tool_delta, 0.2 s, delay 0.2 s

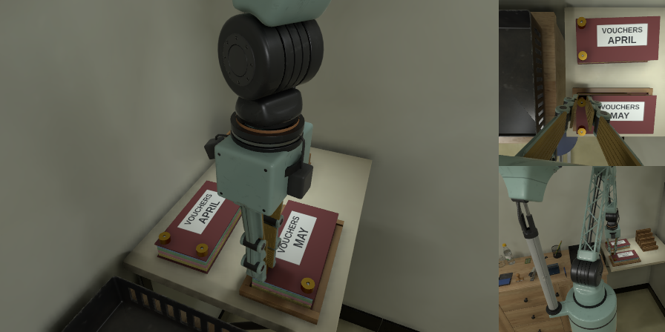R 24 436 359, 0 100 0, 51 -1 86, 21. Camera 510, 0 57 83, 100 -1 0

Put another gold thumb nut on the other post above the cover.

R500500501501500578491
